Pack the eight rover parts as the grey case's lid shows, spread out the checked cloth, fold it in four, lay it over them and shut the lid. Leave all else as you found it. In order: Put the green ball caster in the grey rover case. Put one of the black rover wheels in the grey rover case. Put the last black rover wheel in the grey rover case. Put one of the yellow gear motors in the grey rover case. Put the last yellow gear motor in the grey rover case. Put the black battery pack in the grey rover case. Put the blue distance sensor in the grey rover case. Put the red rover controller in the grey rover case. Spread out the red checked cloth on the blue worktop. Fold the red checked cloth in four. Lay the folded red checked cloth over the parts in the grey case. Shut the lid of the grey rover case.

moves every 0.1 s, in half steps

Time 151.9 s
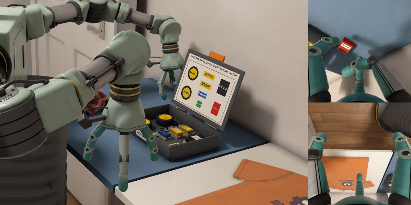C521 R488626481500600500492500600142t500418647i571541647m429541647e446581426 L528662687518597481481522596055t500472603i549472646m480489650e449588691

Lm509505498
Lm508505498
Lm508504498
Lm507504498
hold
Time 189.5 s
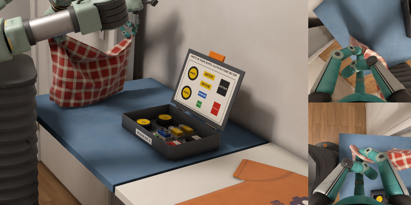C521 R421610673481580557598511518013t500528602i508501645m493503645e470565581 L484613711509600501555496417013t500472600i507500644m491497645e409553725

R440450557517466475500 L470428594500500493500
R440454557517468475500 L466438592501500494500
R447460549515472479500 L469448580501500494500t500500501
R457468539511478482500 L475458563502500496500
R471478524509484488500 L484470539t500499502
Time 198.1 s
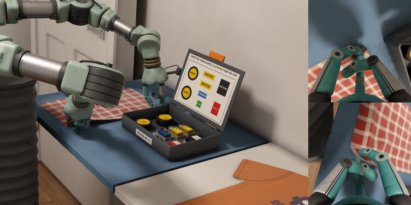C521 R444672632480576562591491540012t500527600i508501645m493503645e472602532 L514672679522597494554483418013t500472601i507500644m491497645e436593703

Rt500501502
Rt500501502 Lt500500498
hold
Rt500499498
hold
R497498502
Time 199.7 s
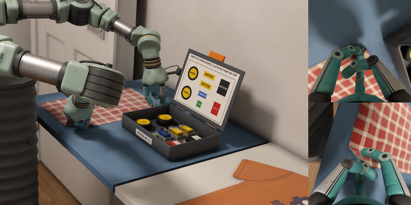C521 R444672632480576561591491540016t500528600i511507645m494503646e472602532 L514672679522597494554483418013t500473599i507500644m491497645e437593703

Ri508505500m501500500 Lt500500501
Ri509505501
Rt500500501i509505501 Lt500499502
Ri510506501 Lt500499502
Rt500501502i511506501
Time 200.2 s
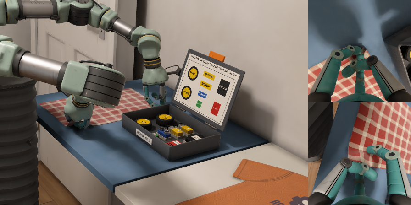C521 R444672632480576562591491540025t500528601i524514647m495503646e472602532 L514672679522597494554483418013t500472602i507500644m491497645e437593703

Rt500501502i511506501 Lt500500498
Ri511506501
Ri511506500
Ri509505499
hold
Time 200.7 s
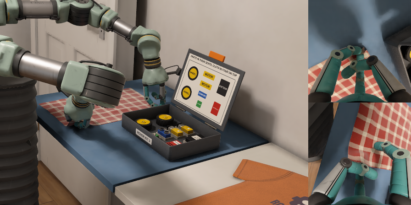C521 R444672632480576562591491540037t500529602i539522647m495503646e472602532 L514672679522597494554483418013t500472599i507500644m491497645e437593703

Lt500500501
Ri501501500 Lt500500502i497498501m505501499
Lt500500502i505493500m502499501
Lt500500502m502499501
Li505494500
Lt500500498i509494501
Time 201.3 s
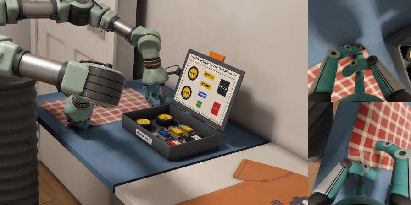C521 R444672632480576562591491540039t500529602i541524647m495503646e472602532 L514672679522597494554483418017t500472602i511494644m492496647e437593703

Li510494502
Li510494502
Li511494502
Li511494501
Lt500500501i511494501
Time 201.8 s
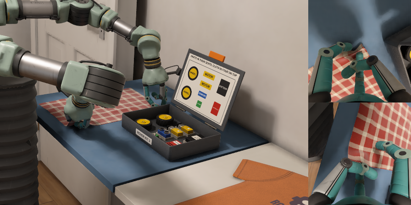C521 R444672632480576562591491540039t500529602i541524647m495503646e472602532 L514672679522597494554483418028t500472600i526485647m493496647e437593703

Li511494500
Lt500500502i511493500
Lt500500502i509495500
hold
hold
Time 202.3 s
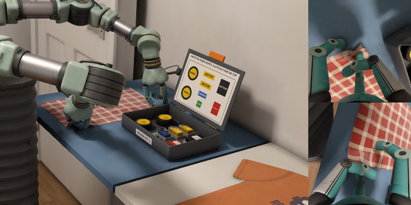C521 R444672632480576562591491540039t500528603i541524647m495503646e472602532 L514672679522597494554483418039t500472602i540477647m493496647e437593703

hold
hold
hold
L496496501
hold
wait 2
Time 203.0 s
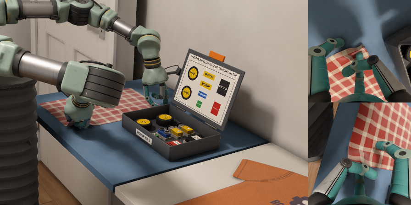C521 R444672632480576562591491540039t500528603i541524647m495503646e472602532 L514672679522597494554483418039t500472602i540477647m493496647e436593703

hold
hold
hold
R504498489e499486496 L495476504
R512496479 L492456506500498500500
R519488471496504501500 L477434517497480502500
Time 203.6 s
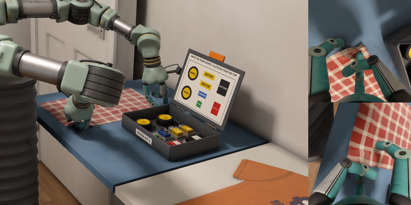C521 R445672631480576561591491540039t500529602i541524647m495503646e472601532 L514670679522597494554483418039t500472602i540477647m493496647e436592703

R523476471492508503500 L460426527493458508500
R525462474485516506500 L436432542489426513500
R527450483479522508500 L419442552486400518500
R529438499471532511500 L408452560484382519500
R529430516463540514500 L400458564483372520500
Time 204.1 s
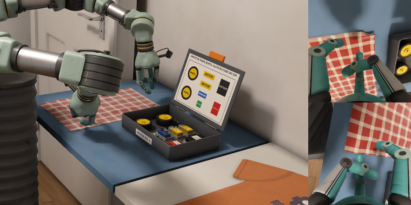C521 R450666627483581556595498531039t500529602i541524647m495503646e471592529 L504659686517598497585484450039t500472602i540477647m493496647e430581713

R532436536460550517500 L398466560484368519500
R536444553459558518500 L396476557487366517500e445470560
R537458564459562515500 L395482550492366516500e446474555
R541466572459564515500 L396488544493366515500e444474552
R542472574461564514500 L396490542495364514500e444486552
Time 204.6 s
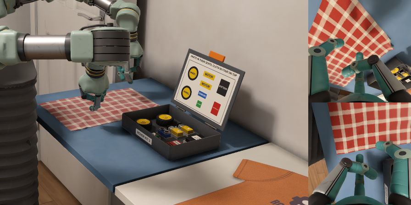C521 R457657635490592538599513495039t500529602i541524647m495503646e475580547 L485654697508600499594493533039t500472602i540477647m493496647e418575726

R541476576462566513500 L395492540495364514500e441490551
R543482575466568511500 L397494536496364511500
R544490577468568507500 L398496530496364511500
R546496576468568504500 L398502520498364507500
R545502574468568501500 L401504514498364504500
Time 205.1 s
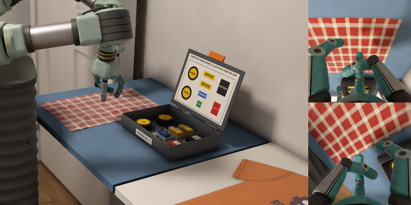C521 R466654649495598519586514451039t500529603i541524647m495503646e474574571 L466654704501600500535499594039t500472602i540477647m493496647e406573737

R543504568472564499500 L403506507500366503500
R539504563474560499500 L409506505498372501500
R535504554479552498500 L419506505498386501500
R529502543482544499500 L432504503500406500500e456516525
R519502529489530498500 L456502500500436500500e473510515
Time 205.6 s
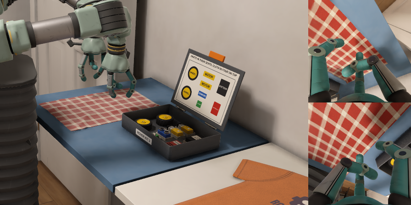C521 R474655660499600503561503421039t500529602i541524647m495503646e470575591 L449655706500600500459500591039t500472602i540477647m493496647e394577745

Le489504506
L488498497
hold
hold
R499496498500500500500
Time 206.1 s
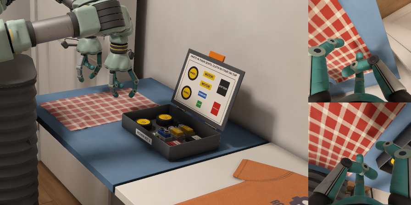C521 R476656662500600500555500417039t500529602i541524647m495503646e468575595 L446656706500600500445500583039t500472602i540477647m493496647e391577746

hold
hold
hold
hold
hold
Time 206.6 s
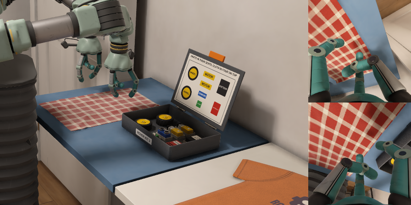C521 R476656662499600500555500417039t500529602i541524647m495503646e468575595 L446656706500600500445500583039t500472602i540477647m493496647e391577746

R499498496 L500498497
R501498494 L501498494
hold
hold
hold
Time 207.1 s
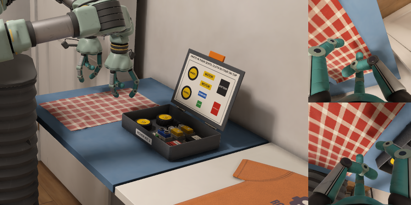C521 R476656662499600500555500417039t500529602i541524647m495503646e468575595 L447656706500600500445500583039t500472602i540477647m493496647e392577746

R498498497
hold
hold
Lm493496500
hold
Lm493496500
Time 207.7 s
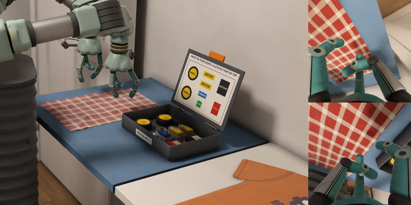C521 R476656662499600500555500417039t500529602i541524647m495503646e468575595 L447656706500600500445500583043t500472602i540477647m488493646e392577746

Lm493496499
Lm492496500
Lm491495500
Lm490494501
Lm490494501
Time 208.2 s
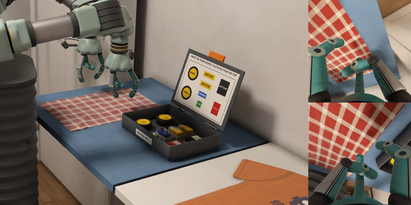C521 R476656662499600500555500417039t500529602i541524647m495503646e468575595 L447656706500600500445500583052t500472602i540477647m476486646e392577746

Lm489494501
Lm489494500
Lm489494500
Lm491494500
Lm494496500
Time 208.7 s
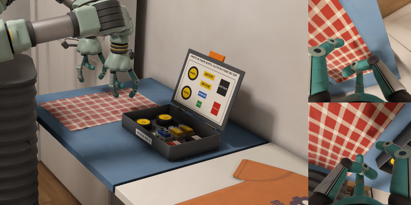C521 R476656662499600500555500417039t500529602i541524647m495503646e468575595 L447656706500600500445500583063t500472602i540477647m462478647e392577746

hold
Rm493504500
hold
Rm493504500
Rm493504500
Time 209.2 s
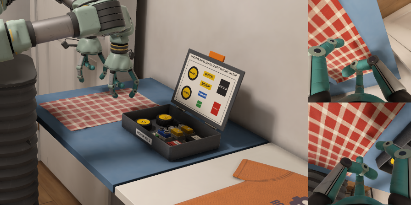C521 R476656662499600500555500417044t500529602i541524647m488507645e468575595 L447656706500600500445500583065t500472602i540477647m460477647e392577746

Rm492505500
Rm491505501
Rm490506501
Rm489506501
Rm489506501
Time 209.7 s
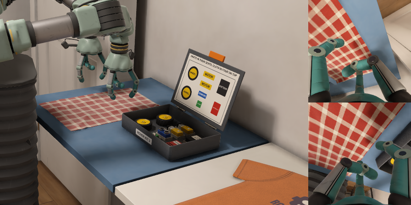C521 R476656662499600500555500417054t500529602i541524647m475515646e468575595 L447656706500600500445500583065t500472602i540477647m460477647e392577746

Rm489506501
Rm489506500
Rm489506500
hold
hold
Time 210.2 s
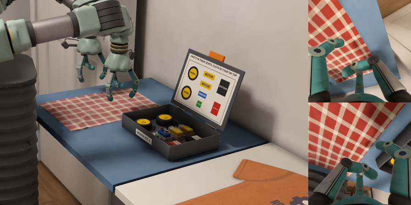C521 R476656662499600500555500417065t500529602i541524647m461523647e468575595 L447656706500600500445500583065t500472602i540477647m460477647e392577746

hold
R498512494 L496512501
R496530491 L490528503
R495548486499500498500 L485548506500498500500
R495560484 L483558507
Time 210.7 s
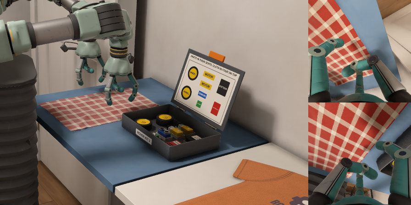C521 R476660661500600500556500417066t500528603i541524647m460523647e469577595 L445660707500600500445500583065t500472602i540477647m460477647e391579746

R497560485 L485560506
R496556488 L486554505
R497546490 L491546502
R497538492 L493536500
R498530494 L497530500
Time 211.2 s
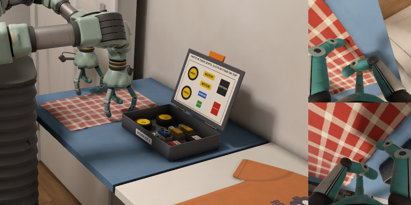C521 R475670659500600499555499417066t500529602i541524647m460523647e470584594 L444670708500600500444500583065t500472602i540477647m460477647e391585747

R498524497 L497524500
L499516498
R499506498
hold
Li500499500
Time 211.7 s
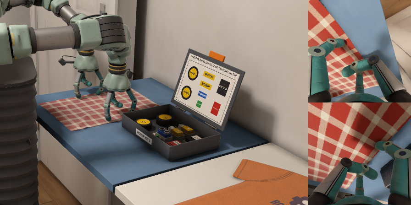C521 R475673659500600499555499417066t500529602i541524647m459523647e470586595 L444673708500600500444500583065t500472602i540477647m460477647e391587747

hold
hold
hold
hold
hold
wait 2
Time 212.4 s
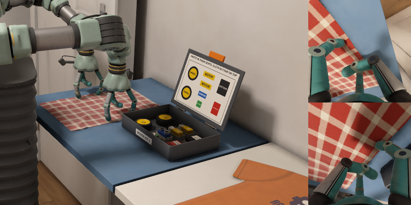C521 R475673659500600499555499417066t500529602i541524647m459523647e470586595 L444673708500600500444500583065t500472602i540477647m460477647e391587747

Ri492495500m510495500
Ri493496503m506497503
Ri492495502m508495502
Ri491495501m510495501
Ri489493500m512494500
